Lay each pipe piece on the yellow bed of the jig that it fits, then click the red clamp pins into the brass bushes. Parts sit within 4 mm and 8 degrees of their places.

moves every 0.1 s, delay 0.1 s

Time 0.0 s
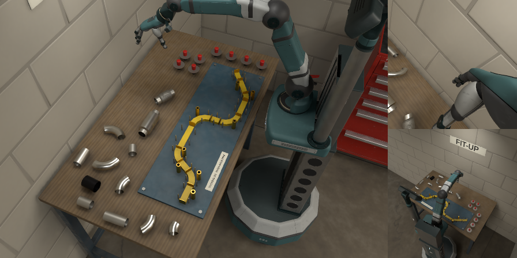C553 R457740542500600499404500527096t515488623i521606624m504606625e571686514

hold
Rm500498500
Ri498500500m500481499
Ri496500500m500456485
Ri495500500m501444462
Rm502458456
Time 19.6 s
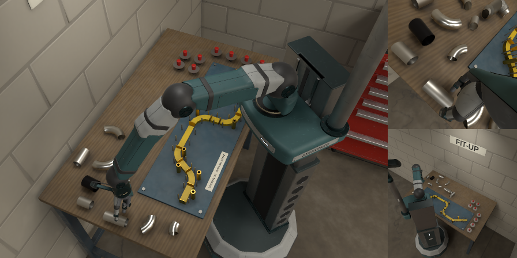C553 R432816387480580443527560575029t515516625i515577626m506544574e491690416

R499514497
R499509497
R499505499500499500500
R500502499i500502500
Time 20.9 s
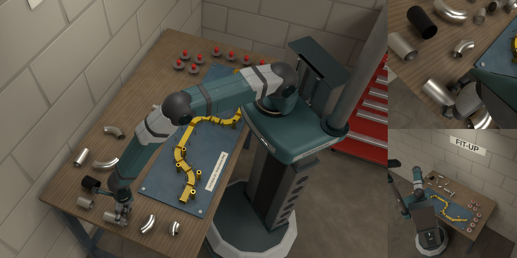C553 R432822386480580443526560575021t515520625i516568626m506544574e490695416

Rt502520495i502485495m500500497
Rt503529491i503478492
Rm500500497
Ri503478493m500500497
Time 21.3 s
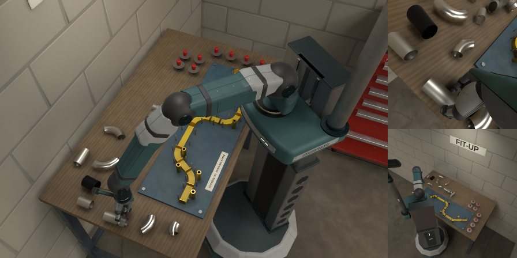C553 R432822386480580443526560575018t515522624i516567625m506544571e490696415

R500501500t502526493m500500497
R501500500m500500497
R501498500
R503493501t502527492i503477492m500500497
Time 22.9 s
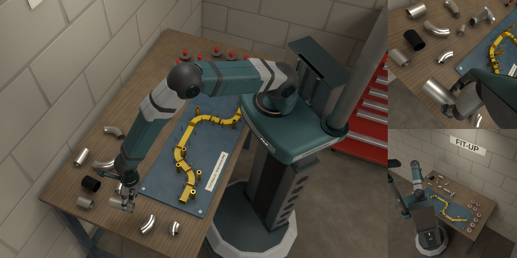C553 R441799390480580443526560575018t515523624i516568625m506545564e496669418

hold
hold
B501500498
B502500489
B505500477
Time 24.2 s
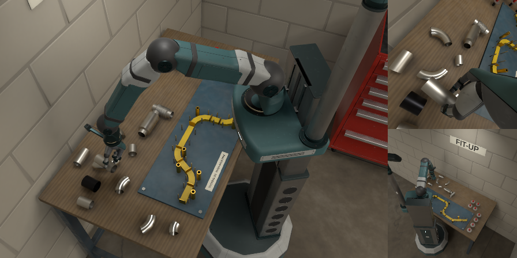C553 R416799441461580454552560561018t516523624i516568625m506545563e478669448

B516499420
B516499423
B515499429
B513499437
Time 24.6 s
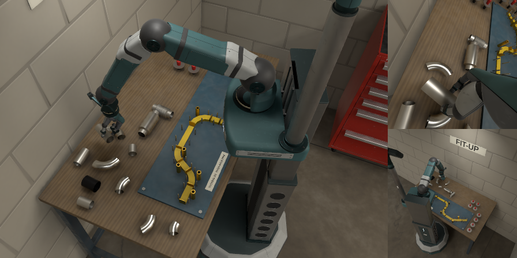C553 R411799476452580464564560548018t516523624i516568625m506545563e472669469

B511499447
R501499499 B508499457
B506500468
R500499499 B504500481
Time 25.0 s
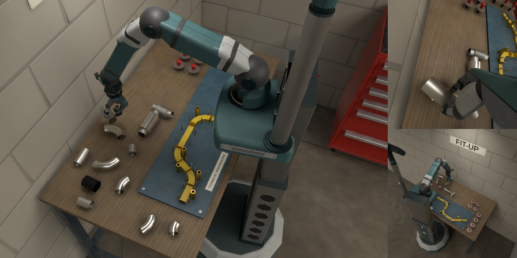C553 R412799496448580470569560540018t516523624i516568625m506545563e471669480

R500499499
R500499498
hold
hold
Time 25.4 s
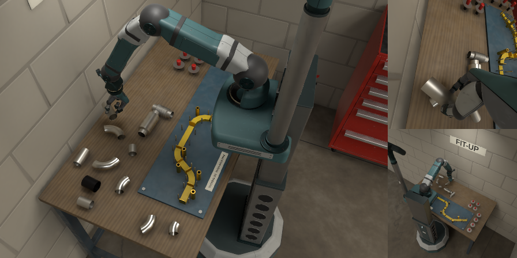C553 R412799498447580471570560538018t516523624i516568625m506545563e471669483

hold
R502500501500499500500
R506500503500496500500
R516499508500491500500
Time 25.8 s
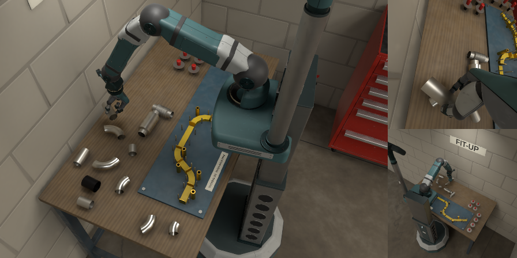C553 R413799499448580470569560540018t516523624i516568625m506545563e471669483

R526499513500484500500
R539499520500476500500
R550500524500470500500
R557500527500467500500
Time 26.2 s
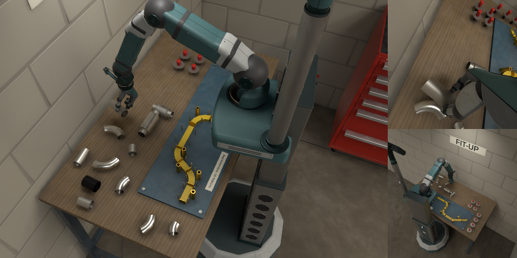C553 R428799505460580455554560559018t516523624i516568625m506545563e477663491

R560500528500465500500
R560500529500464500500
R560499528500464500500
R560500527500465500500
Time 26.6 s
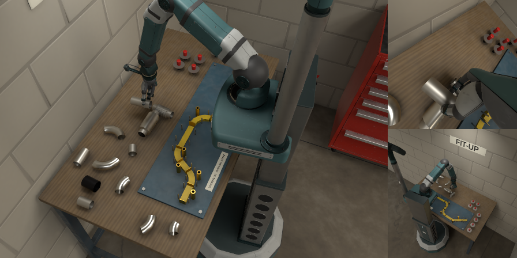C553 R454799517486580441518560578018t516523624i516568625m506545563e487658503

R560500527500465500500
R560500526500465500500
R560500526500465500500
R560500526500465500500
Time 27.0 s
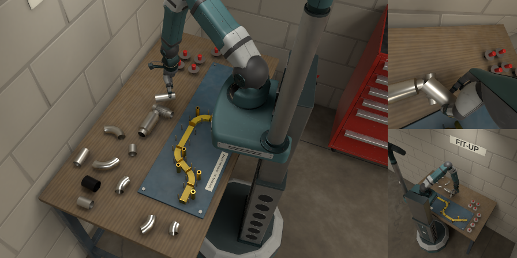C553 R477799526512580441484560578018t516523624i516568625m506545563e496657512

R560499526500465500500
R560499525500466500500
R561500525500466500500
R561500524500465500500t504525492
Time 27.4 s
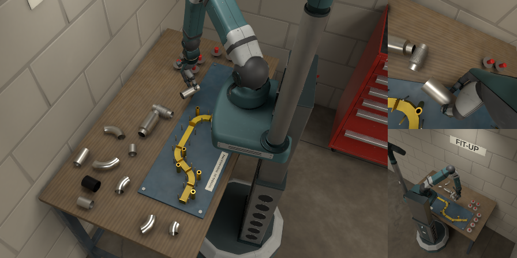C553 R503799537538580454449560562018t516523624i516568625m506545563e511656522

R561500524500465500500
R561499524500466500500
R561499524500466500500
R560500523500466500500
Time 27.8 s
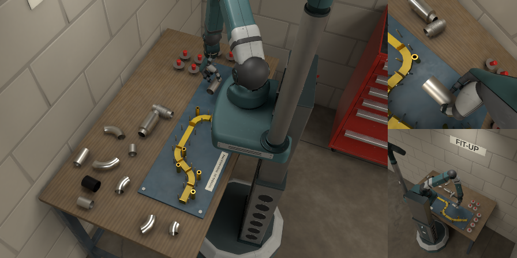C553 R529799548555580477426560531018t518523624i516568625m506545563e527655528

R557500522500468500500
R551501520500472500500
R543502517500476500500
R532506513500482500500t501525493
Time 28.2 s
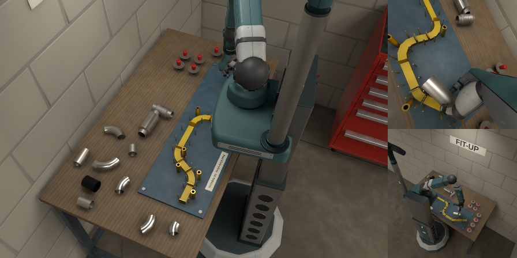C553 R554799559560580504420560495018t518523624i516568625m506545563e545657532

R521510508500488500500
R511511505500493500500
R505511502
R501508501500499500500
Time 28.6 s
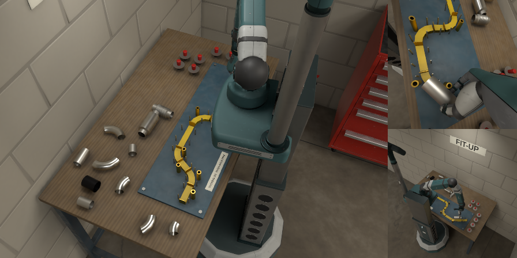C553 R560803561559580511422560485018t517523624i516568625m506545563e549660534

R500504500
hold
hold
hold
Rt500525492i503476491
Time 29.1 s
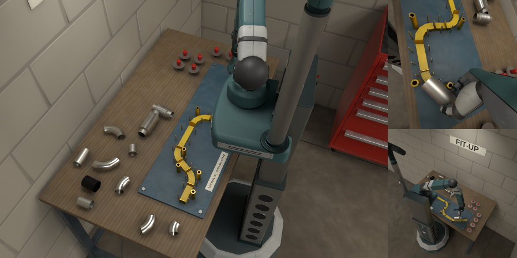C553 R560805561559580512422560485018t517523624i516568625m506545563e550662535

hold
hold
R498501503500499500500
R497502505500498500500
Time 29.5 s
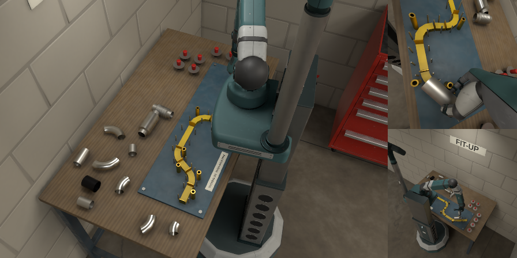C553 R560805562559580512422560485018t516523624i516568625m506545563e550662535

R497503504
R499504503500499500500
R499508502500499500500
R499512502
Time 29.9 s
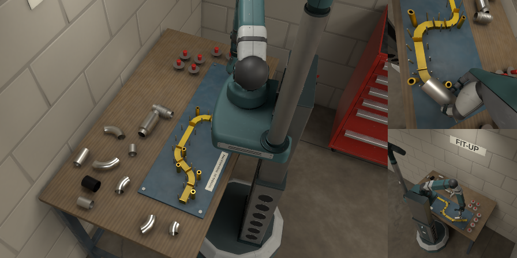C553 R559807563559580513422560483018t516523624i516568625m506545563e549665536

R499515502500499500500
R499515501
R500513499
R500511499
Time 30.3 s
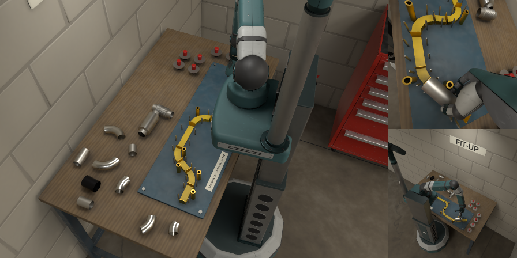C553 R559813564559580513422560483018t516524624i516568625m506545563e549669538

R500507500
hold
R500501499
hold
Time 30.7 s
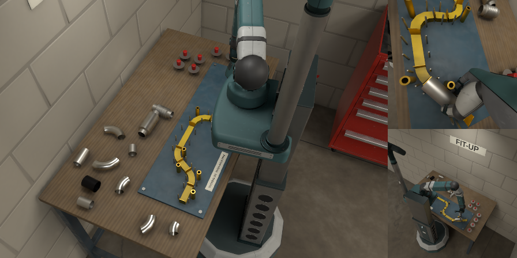C553 R559815564559580514422560483018t515523624i516568625m506545563e549672539

hold
Rt502519495i502481494
Rt501507499i501494499
R499500500t500499500i500501500
R498500499t500497500i500503500
R499500499500499500500t500496500i500505500
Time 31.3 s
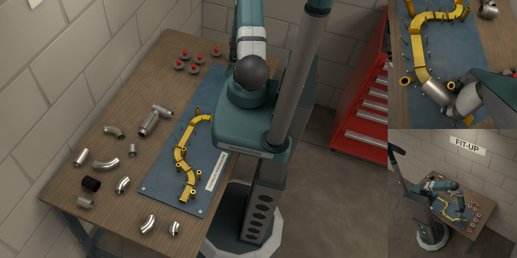C553 R558815564559580513422560483022t515520624i516570625m506545563e549672539

Rt500496500i499506500m500499505
Ri499504500m500498507
Rt500499500m500499509
Rm500500506
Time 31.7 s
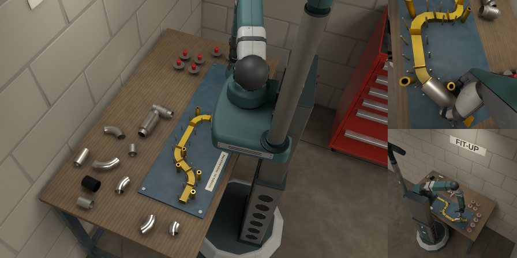C553 R558815563559580514422560482027t515517624i515575625m506543568e549672539

R499496500t500501500m500501504
R499491500
R500479500m500500502
R499469500m500500501
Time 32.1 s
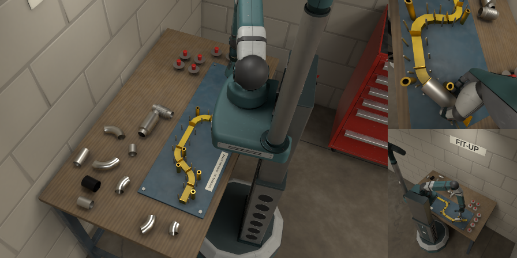C553 R558811564559580514422560482027t515518624i515575625m506544574e548668537

R496466496500499500500
R489470491499497500500
R478481482499493500500
R468492473500490500500
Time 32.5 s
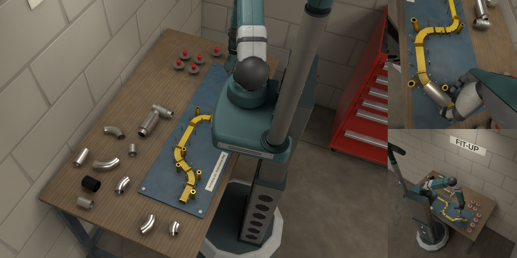C553 R554799560558580517423560478027t515518624i515575625m506544574e545657532

R458498463500485500500
R451499457500482500500
R447500453500479500500
R447500453500477500500
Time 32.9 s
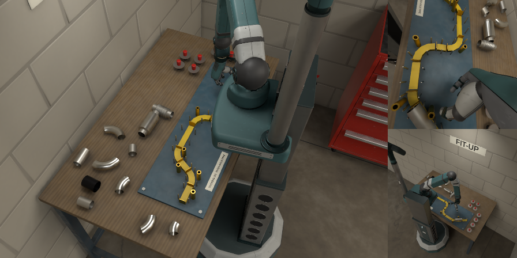C553 R537799546553580528429560463027t515518624i515575625m506544574e534654529

R447500454500475500500
R447500454500474500500
R448501453500473500500
R448501453500472500500
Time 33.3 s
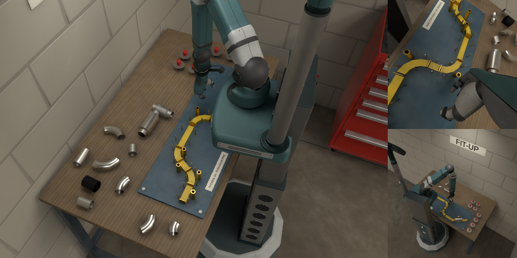C553 R512799525538580547450560438027t515518624i515575625m506544574e507651516

R448500454500471500500
R447500454500471500500
R447500454500472500500
R447501455500473500500
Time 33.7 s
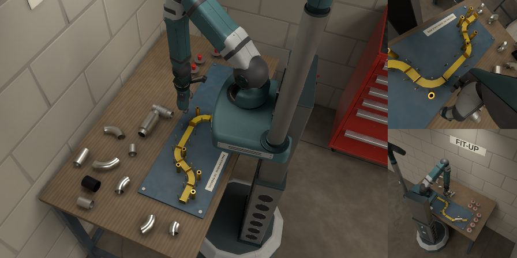C553 R490799506516580558478560423027t515518624i515575625m506544574e488651496

R447501456500475500500
R447501455500476500500
R446500455500478500500
R446500455500479500500
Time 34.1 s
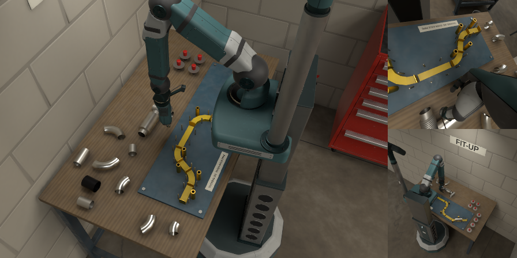C553 R470799490498580560503560420027t515518624i515575625m506544574e480652481

R446500456500481500500
R446500456500483500500
R446500456500485501500
R447501456500486501500
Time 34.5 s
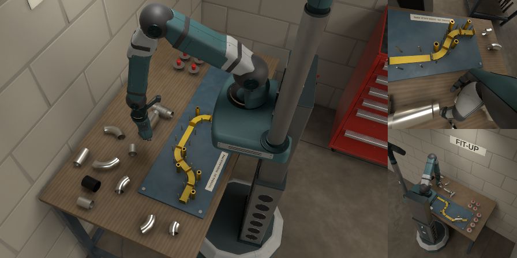C553 R445799469481580557525560424027t515518624i515575625m506544574e473657460

R447500457500487501500
R450500459500489500500
R455502463500491500500
R462504469500493501500
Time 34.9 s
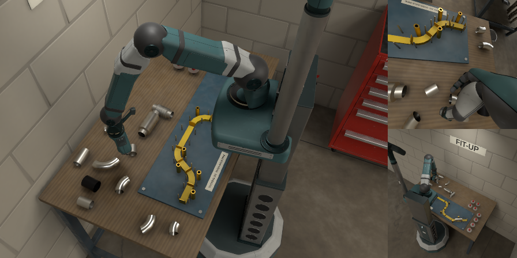C553 R424799452473580553537560429027t515518624i515575625m506544574e470665449

R472509477500495501500
R481515484500496501500
R489518491
R494518496
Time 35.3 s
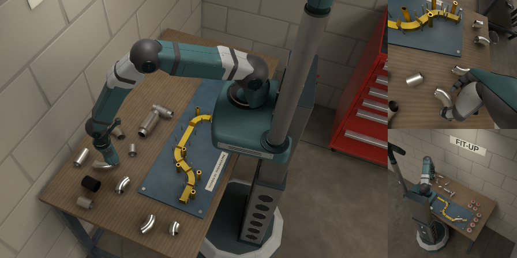C553 R415804445469580552541560431027t515518624i515575625m506544574e467672445

R498512499
R500507500
hold
hold
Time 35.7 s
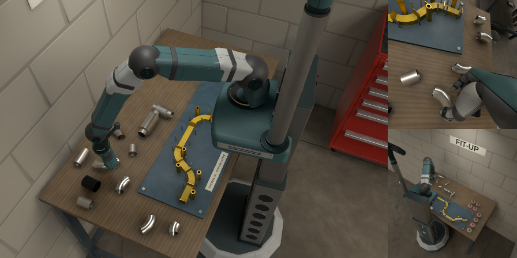C553 R414808444469580552541560431027t515518624i515575625m506544574e466677444

hold
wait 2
R501503499t500498500i500502500
R502506498
R500512500
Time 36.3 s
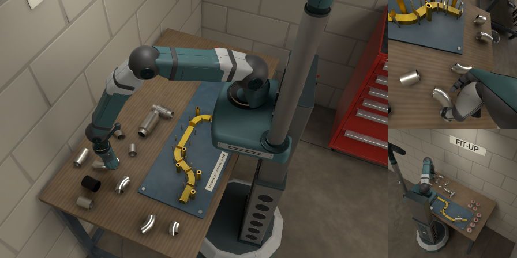C553 R414809444469580552541560431028t515517624i515576625m506544574e466677444

R498517503500501500500
R498521504500502500500
R499521503
R499518502
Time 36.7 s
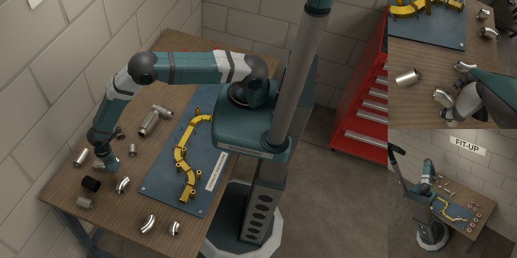C553 R414817445470580552540560431029t515516624i515577625m506544574e464685444

R499514503
R498509502
R499505501
hold
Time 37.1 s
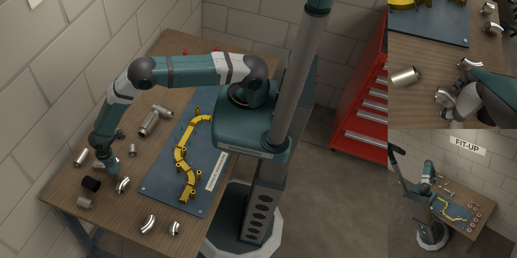C553 R413821446470580552540560431028t515516624i516575625m506544574e463689444

hold
R499502501500501500500t500506500i499496500
R500503501
R500504501500500500500
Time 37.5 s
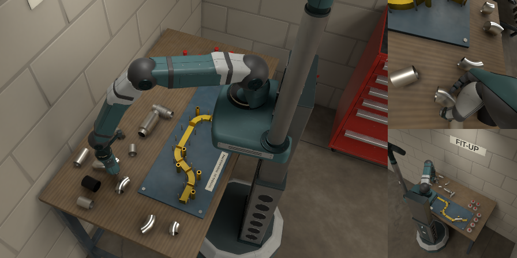C553 R413822446471580552539560430023t515520624i515572625m506544574e463690445

R500503500t500505500i500497501
Rt500499500i500497501
Rt501509498i501494499m500500499
Rt501519495i502486495m500500497
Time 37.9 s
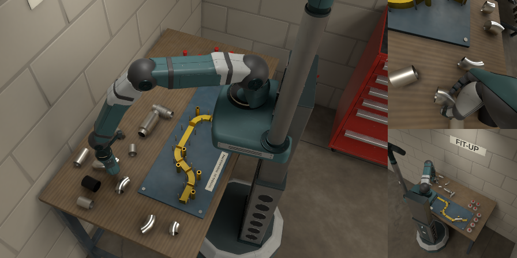C553 R413822446470580552539560431021t515520625i515568625m506544574e463690444

Rt502528492i503479493
Rm500500497
Rt502527492i503478493m500500497
R501497500m500500497
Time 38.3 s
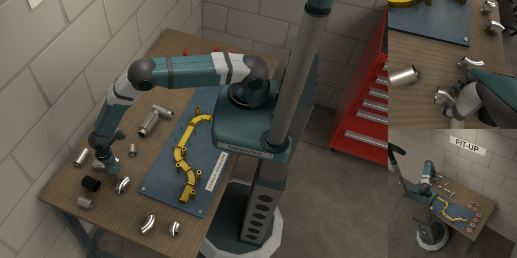C553 R413822446470580552539560431018t515522624i515567625m506544571e463690445

R501492500m500500497
R500479500m500500497
R500465501500501500500
R505457503500504500500i504477492m500500497
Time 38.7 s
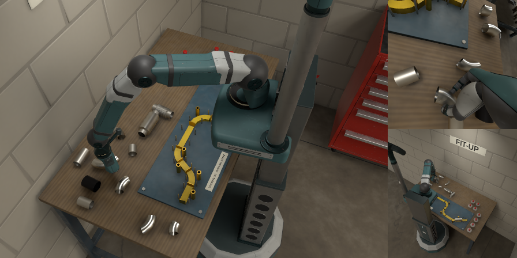C553 R413815446470580552539560430018t515523624i515568625m507544567e464683445

R511456507500508500500
R521465515500516500500
R530476522500525500500m500501498
R540488529500533499500
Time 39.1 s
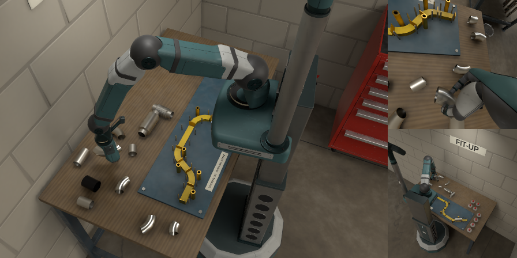C553 R420801450479580557527560425018t515523624i515568625m507544564e468670447

R545495533500538499500
R547499536500541500500
R547500536500542500500
R546500535500542500500
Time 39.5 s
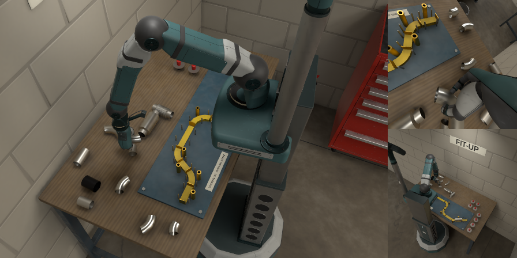C553 R442799466516580558478560423018t515523624i515568625m507545563e472659459

R545500534500542500500
R542499534500542500500
R542499534500542499500
R540499533500542499500
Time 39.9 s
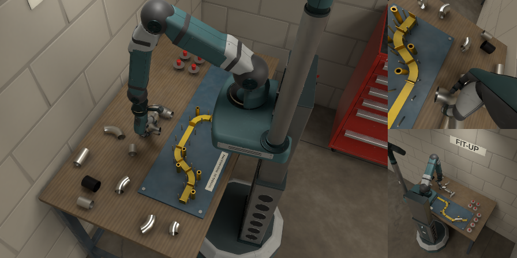C553 R461799479546580538438560449018t515523624i515568625m507545563e476655472

R540500532500541500500
R539500531500541500500
R538500531500542500500
R538500530500542500500
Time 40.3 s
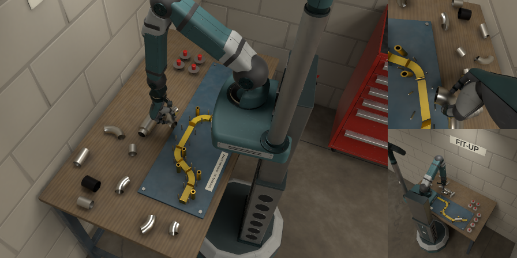C553 R476799490559580510421560487018t515523624i515568625m507545563e480653484

R538500529500542500500
R537499528500541500500
R535499527500539500500
R531501523500534500500
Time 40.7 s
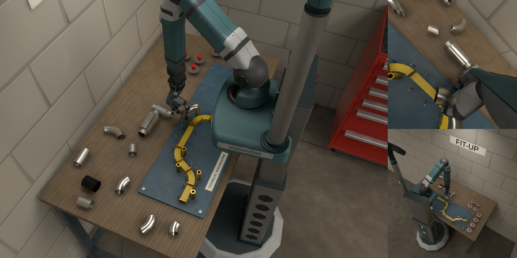C553 R493799501552580471430560539018t515523624i515568625m507545563e493652504

R526503520500530500500
R519506514500522500500
R513509510500515500500t504525493
R507511505500508500500
